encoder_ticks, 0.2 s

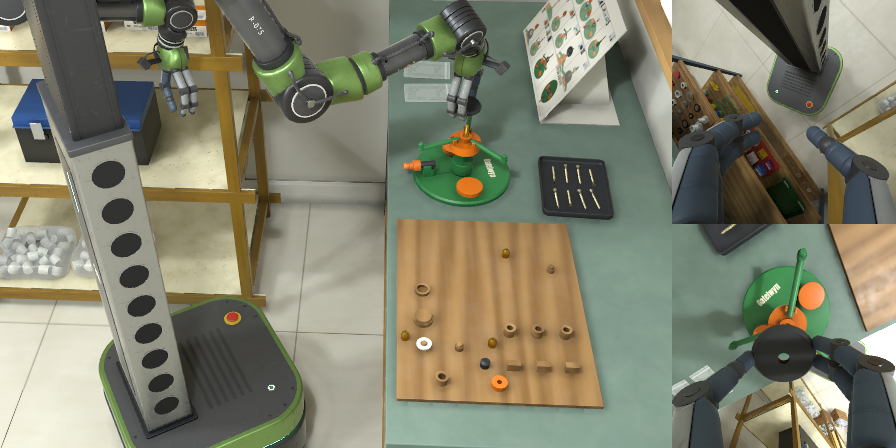R joints 2 18 84 24 -70 142, 633 -183 1039, 0 -1 -100, -83 -56 1, 59, tips 0 -39 145, 12 38 146, -12 38 147. L joints -7 -48 128 -14 -95 -73, 116 200 959, -9 -40 -91, -25 90 -37, 49, tips 0 34 146, 12 -32 146, -12 -33 147. Torso joints 825. Base. Camera -292 -1393 2118, 33 64 -69, 89 -46 -1
2067,2254,3008,2318,1253,3666,59,0,-39,145,12,38,146,-12,38,147,1966,1497,3505,1883,965,1222,49,0,34,146,12,-32,146,-12,-33,147,825,0,0,2048

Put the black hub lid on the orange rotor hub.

2067,2253,3009,2318,1253,3668,45,0,-25,143,12,26,145,-12,25,145,1975,1496,3505,1881,969,1212,50,0,34,146,12,-33,146,-12,-33,147,825,0,-3,2048
